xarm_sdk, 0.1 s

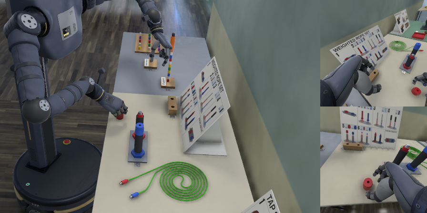R 376 -24 54, 0 46 -89, 100 0 -1, 33, tips 15 14 125, 15 80 126, 6 43 74, -10 40 66, -21 39 60. L 481 181 244, -8 -47 -88, -99 17 -1, 32, tips 14 -14 124, 15 -79 126, 6 -43 74, -10 -40 66, -22 -39 60. Base. Camera 930 -1209 1024, -23 78 -58, 93 34 9
right.set_servo_cartesian([376.1, -23.5, 53.7, -179.7, -27.3, 89.7])
right.set_gripper_position(292)
right.move_thumb(14.9, 13.6, 124.6)
right.move_index(15.1, 80.1, 125.5)
right.move_middle(5.8, 43.0, 73.9)
right.move_ring(-10.1, 40.2, 65.9)
right.move_little(-21.3, 38.9, 59.6)
left.set_servo_cartesian([481.1, 181.0, 243.5, -179.7, -28.1, -100.1])
left.set_gripper_position(284)
left.move_thumb(14.5, -14.2, 124.5)
left.move_index(14.8, -79.3, 125.6)
left.move_middle(6.4, -43.2, 74.0)
left.move_ring(-9.9, -40.4, 66.2)
left.move_little(-21.5, -38.7, 59.9)
base.move(0.0, 0.0, 0.0)

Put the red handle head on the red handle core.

right.set_servo_cartesian([376.7, -15.7, 37.6, -179.6, -27.4, 89.7])
right.set_gripper_position(295)
right.move_thumb(15.5, 13.3, 124.5)
right.move_index(15.1, 80.3, 125.5)
right.move_middle(5.8, 43.0, 74.0)
right.move_ring(-10.1, 40.3, 65.9)
right.move_little(-21.0, 38.8, 59.7)
left.set_servo_cartesian([481.5, 181.0, 243.4, -179.7, -28.2, -100.1])
left.set_gripper_position(281)
left.move_thumb(14.6, -14.2, 124.5)
left.move_index(14.8, -78.9, 125.6)
left.move_middle(6.4, -43.2, 74.1)
left.move_ring(-9.9, -40.7, 65.8)
left.move_little(-21.1, -39.2, 59.6)
base.move(-0.1, 0.0, 0.0)
